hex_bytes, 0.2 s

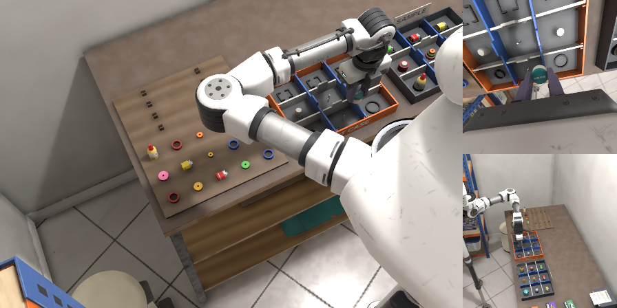R 257 997 732, 0 100 -1, 90 0 44, 29. Base. Camera 1085, -5 87 50, 100 5 0

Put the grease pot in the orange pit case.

79D9C0885800800800FFA800800800
